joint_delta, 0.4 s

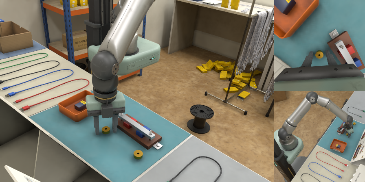R joints 21 49 -39 96 39 49 -46, 412 -406 816, 0 0 -100, 51 86 0, 44. Torso joints 475. Base. Camera 896 -790 1337, -58 62 -52, 71 71 5

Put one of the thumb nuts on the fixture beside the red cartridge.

R502498502499498502495456 B500500500
